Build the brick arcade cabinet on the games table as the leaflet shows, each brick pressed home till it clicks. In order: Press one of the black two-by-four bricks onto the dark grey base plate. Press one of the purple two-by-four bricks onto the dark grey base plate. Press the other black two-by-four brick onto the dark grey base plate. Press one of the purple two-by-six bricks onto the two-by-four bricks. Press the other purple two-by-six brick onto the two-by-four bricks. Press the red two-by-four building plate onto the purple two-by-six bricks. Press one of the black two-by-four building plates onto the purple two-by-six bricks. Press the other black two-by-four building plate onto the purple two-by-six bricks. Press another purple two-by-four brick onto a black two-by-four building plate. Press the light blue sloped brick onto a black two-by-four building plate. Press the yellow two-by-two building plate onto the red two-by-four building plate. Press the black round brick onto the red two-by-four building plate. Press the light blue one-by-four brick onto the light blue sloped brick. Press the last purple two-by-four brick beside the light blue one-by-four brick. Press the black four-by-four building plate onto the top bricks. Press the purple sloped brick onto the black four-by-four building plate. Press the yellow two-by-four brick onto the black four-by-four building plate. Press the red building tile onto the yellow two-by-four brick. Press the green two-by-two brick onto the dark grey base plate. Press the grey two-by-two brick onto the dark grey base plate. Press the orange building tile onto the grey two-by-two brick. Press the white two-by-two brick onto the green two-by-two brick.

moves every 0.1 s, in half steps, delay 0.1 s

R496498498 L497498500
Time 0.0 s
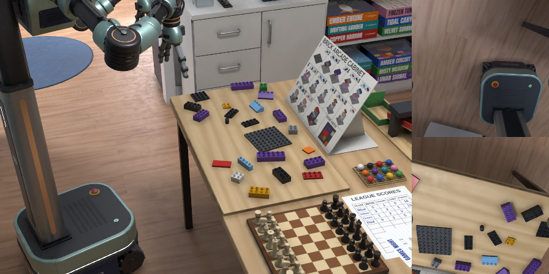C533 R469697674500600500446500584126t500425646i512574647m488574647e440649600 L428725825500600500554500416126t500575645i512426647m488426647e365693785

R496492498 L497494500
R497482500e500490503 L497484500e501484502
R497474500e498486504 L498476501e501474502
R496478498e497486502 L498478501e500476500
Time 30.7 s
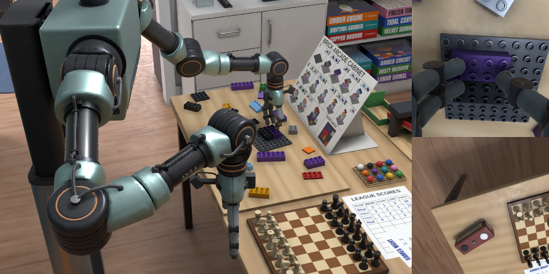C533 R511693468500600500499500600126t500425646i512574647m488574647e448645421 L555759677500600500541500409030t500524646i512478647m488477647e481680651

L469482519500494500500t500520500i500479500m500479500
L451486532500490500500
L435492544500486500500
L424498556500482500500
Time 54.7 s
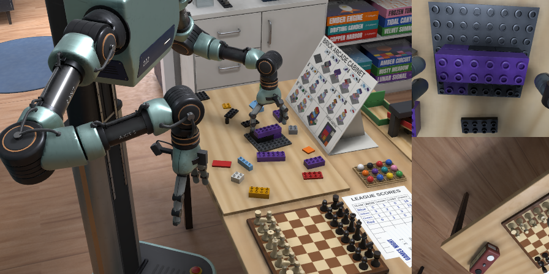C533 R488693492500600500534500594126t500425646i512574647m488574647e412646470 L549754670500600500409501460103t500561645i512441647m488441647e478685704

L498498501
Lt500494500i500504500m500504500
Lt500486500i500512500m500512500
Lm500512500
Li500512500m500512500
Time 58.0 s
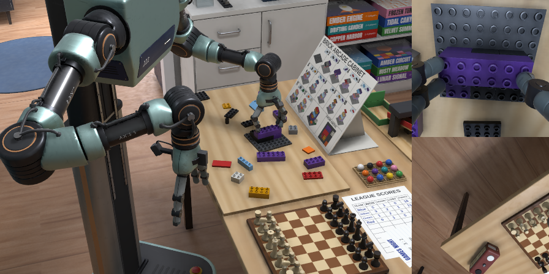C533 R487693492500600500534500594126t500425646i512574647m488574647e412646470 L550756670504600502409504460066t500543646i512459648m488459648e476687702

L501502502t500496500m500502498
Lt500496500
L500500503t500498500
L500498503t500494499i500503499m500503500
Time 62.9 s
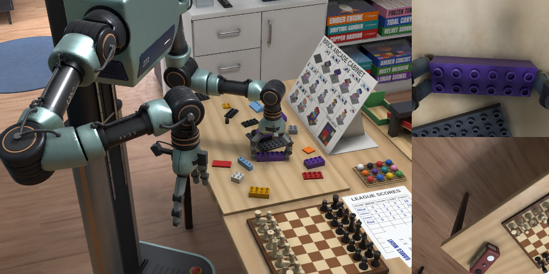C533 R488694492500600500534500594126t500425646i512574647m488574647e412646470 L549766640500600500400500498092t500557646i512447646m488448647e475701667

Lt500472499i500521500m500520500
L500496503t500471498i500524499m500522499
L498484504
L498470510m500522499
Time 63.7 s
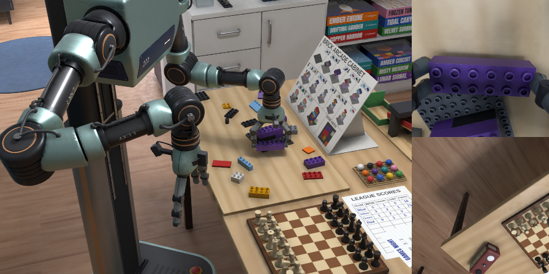C533 R488694492500600500534500594126t500425646i512574647m488574647e412646470 L549756649500600500401500488089t500555646i512448646m488448647e475698680

L496460603500468500500
L494464605500468500500
L495478596498472501500
L495496583498476501500
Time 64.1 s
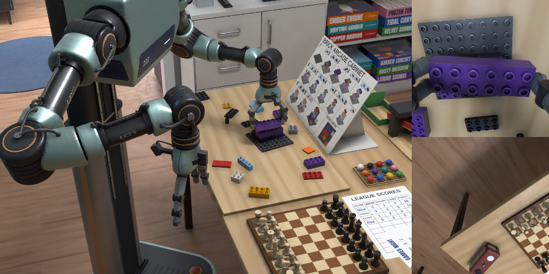C533 R488693492500600500534500594126t500425646i512574647m488574647e412646470 L548749670500600500406500466089t500555646i512448646m488448647e478682708

L497514557500484500500
L497524531500492500500
L498518510
hold
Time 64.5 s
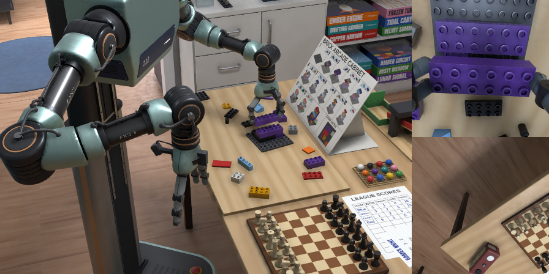C533 R488693492500600500534500594126t500425646i512574647m488574647e412646470 L547753678500600500409500459089t500555646i512448646m488448647e479677714

hold
hold
L498504501500498500500
L500512503
L500516500
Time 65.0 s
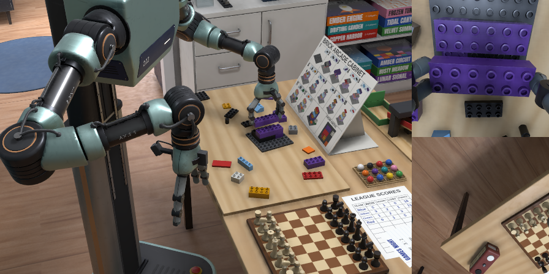C533 R488693492500600500534500594126t500425646i512574647m488574647e412646470 L547754678500600500409500458089t500555646i512448646m488448647e478677713

L502516499
L499516498
L498516501
L498514501
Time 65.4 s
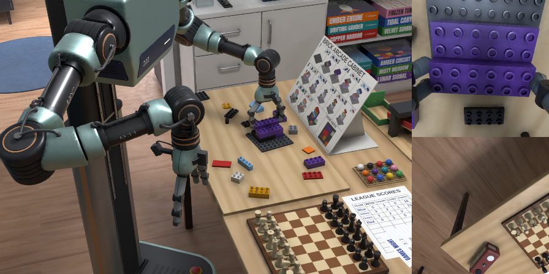C533 R488693492500600500534500594126t500425646i512574647m488574647e412646470 L547758678500600500409500458089t500555646i512448646m488448647e477680710

L498510501
L498508501
L498508501
L498512501
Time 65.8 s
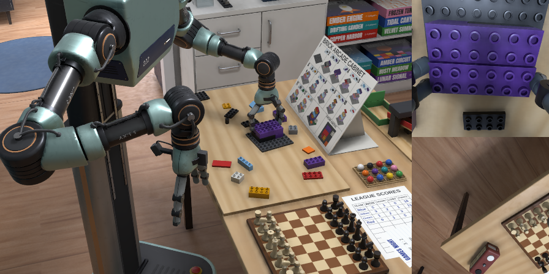C533 R488693492500600500534500594126t500425646i512574647m488574647e412646470 L548759678500600500409500458089t500555646i512448646m488448647e477681709

L498516501
hold
hold
L498508501
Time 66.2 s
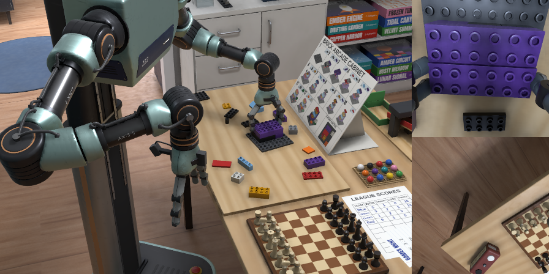C533 R487694492500600500534500594126t500425646i512574647m488574647e412646470 L548760678500600500409500459089t500555645i512448646m488448646e477682708

L498502501
L498502501
hold
hold
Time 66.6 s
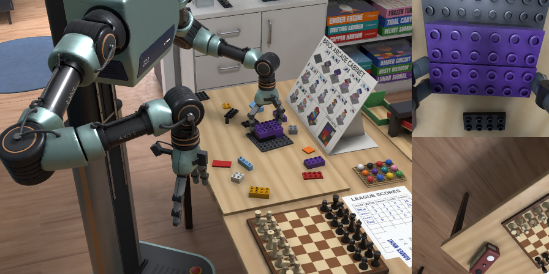C533 R488693492500600500534500594126t500425646i512574647m488574647e412646470 L548760678500600500409500458089t500555645i512449646m488448646e477682709

L498500501t500478500i500517500m500516500
L498498501t500493500i500506500m500506500
Lt500501500i500499500m500499500
L498494501t500502500i500498500m500498500
L497484500t500503500i500497500m500497500
L497474500t500503500i500496500m500496500
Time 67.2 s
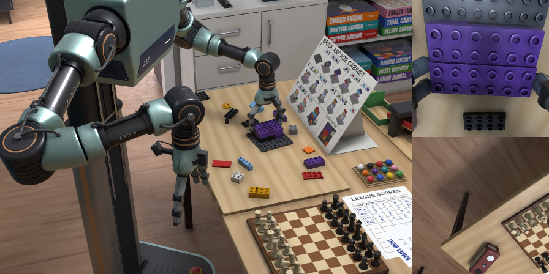C533 R488693492500600500534500594126t500425646i512574647m488574647e412646470 L548759678500600500409500458094t500558645i512446646m488446646e477681710

L497474502t500504500i500494500m500494500
L497482500
L497490500t500501500i500497500m500497500
L499496498502502499500
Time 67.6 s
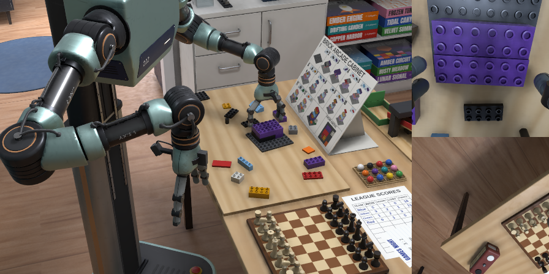C533 R488693492500600500534500594126t500425646i512574647m488574647e412646470 L547755678500600500409500458103t500562645i512441647m488441646e478678713

L498498501t500499500
hold
Lt500494500i500504500m500505500
Lt500487500i500512500m500512500
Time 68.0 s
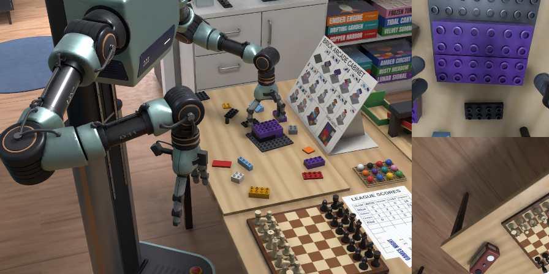C533 R488693492500600500534500594126t500425646i512574647m488574647e412646470 L547754678500600501409501459103t500561645i512441647m488440646e478678712

Lt500489500i500512500m500512500
Lt500492500i500512500m500512500
Lt500496500i500510500m500505500
Lt500496500i500505500m500505500
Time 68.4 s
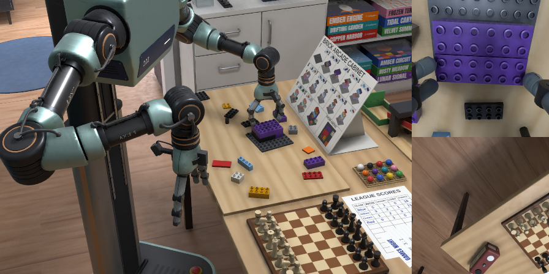C533 R488693492500600500534500594126t500425646i512574647m488574647e412646470 L547754678500600501409500459077t500549645i512454646m488454646e478678712

Lt500494500i500504500m500505500
Lt500502500m500503500
Lt500493500i500510499m500509499
Lt500496500i500501500m500502500
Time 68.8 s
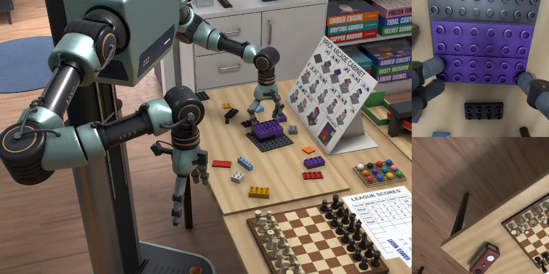C533 R488693492500600500534500594126t500425646i512574647m488574647e412646470 L547754678500600501409500459070t500546645i512459646m488458646e478678712

Lt500490500i500505500m500506500
Lt500499500i500497501m500498501
L500500500
L500510500i500497500m500497500
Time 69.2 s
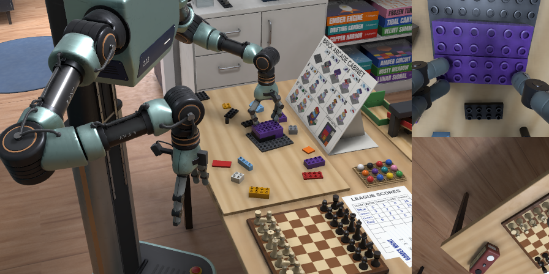C533 R488693492500600500534500594126t500425646i512574647m488574647e412646470 L547754678500600501409500459059t500539645i512462647m488462647e478678712

L498520501
L496526501
L496534501
L497536502
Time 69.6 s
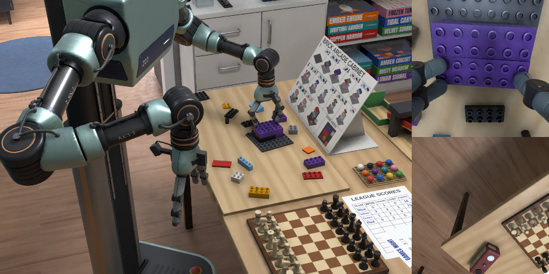C533 R487693492500600500534500594126t500425646i512574647m488574647e412646470 L547756678501600501409502459063t500540645i512460646m488460646e477680710

L497540502t500501501
L500540503495500509500m500500502
L500538503491500515500t500501501i500499502
L500538503491500515500i500499503m500499503
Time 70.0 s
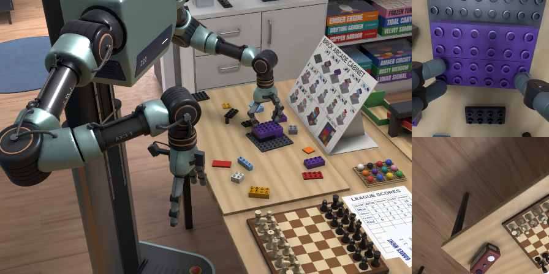C533 R486694492500600500534500594126t500425646i512574647m488574647e412646470 L548756678502600501409502459063t500542645i512461644m488461644e478680710

L497538502494500512500
L496540501500500503500i500497504m500498504
L493540501502500496500m500497504
R508500504 L505504503t500498500i500496504m500496504
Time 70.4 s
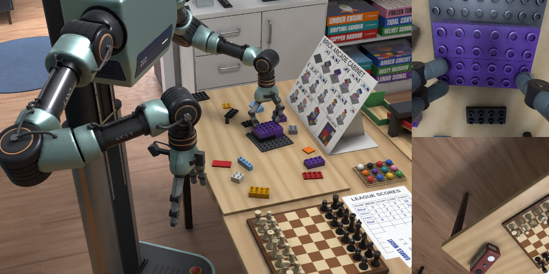C533 R486694492500600500534500594126t500425646i512574647m488574647e412646470 L548756678504600503409505459063t500542645i512462646m488461646e476680710

Lt500500501i500497503
Lt500500501i500499501
Li500501499m500501499
hold
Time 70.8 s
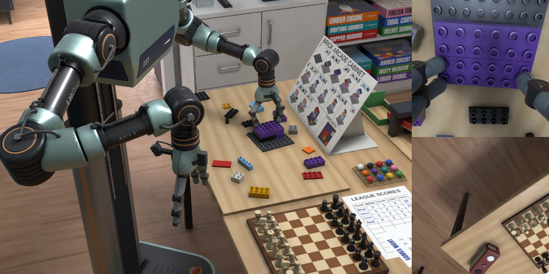C533 R488694492500600500534500594126t500425646i512574647m488574647e412646470 L549756678503600502409504459067t500543646i512459648m488459649e477680711

Lt500497500m500501498
L500504500i500501499
L500502500t500497500i500502499
L498500501i500502499m500502499
